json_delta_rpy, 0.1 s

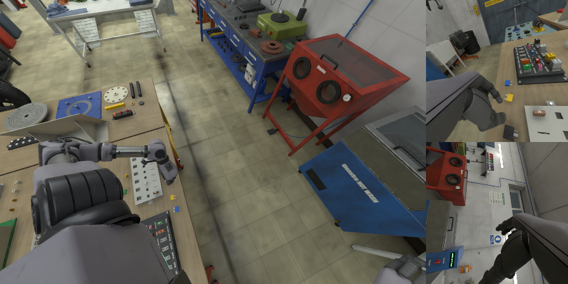R 509 -376 1269, 72 -62 -30, 67 53 52, 96, tips 15 -12 123, 26 105 124, 5 106 125, -16 106 122, -40 102 103. L 124 372 952, -32 3 -95, -13 99 8, 9, tips 15 -29 124, 22 -63 125, 5 -43 74, -11 -40 66, -27 -38 59. Base. Camera 201 51 1763, 31 38 -87, 78 -63 0

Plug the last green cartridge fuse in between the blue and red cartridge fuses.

{"left": {"position": {"x": 4.8, "y": 9.2, "z": -3.0}, "rotation": {"roll": 0.0, "pitch": 0.0, "yaw": -1.0}, "grip": 0.10, "thumb": {"thumb_x": 0.5, "thumb_y": 1.1, "thumb_z": 0.0}, "index": {"index_x": 0.4, "index_y": -1.9, "index_z": 0.0}}}
